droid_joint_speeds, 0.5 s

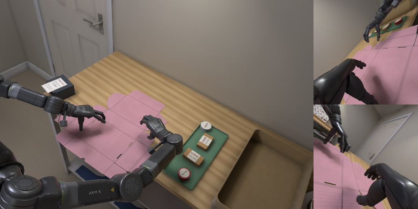R joints 57 28 -41 37 121 -70 -90, 622 -192 923, 20 53 -82, 28 77 57, 63, tips 15 8 125, 21 86 126, 4 86 126, -12 86 122, -28 88 109. L joints 64 37 -84 111 27 -52 55, 482 35 915, 20 -14 -97, -81 53 -25, 96, tips 15 12 123, 24 -106 124, 6 -106 125, -10 -40 66, -21 -39 60. Torso joints 339. Base. Camera -52 -628 1893, 62 36 -70, 58 -81 9

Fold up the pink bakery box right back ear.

[-0.01, 0.00, -0.02, 0.06, -0.02, 0.04, 0.04, 0.35, 0.000, 0.000, 0.000, 0.000, 0.000, 0.000, 0.000, 0.000, 0.000, 0.000, 0.000, 0.000, 0.000, 0.000, 0.000, -0.01, 0.05, 0.00, 0.01, 0.01, 0.04, -0.01, 0.00, 0.000, 0.000, 0.000, 0.000, 0.000, 0.000, 0.000, 0.000, 0.000, 0.000, 0.000, 0.000, 0.000, 0.000, 0.000, 0.000, -0.001, -0.082, -0.005]
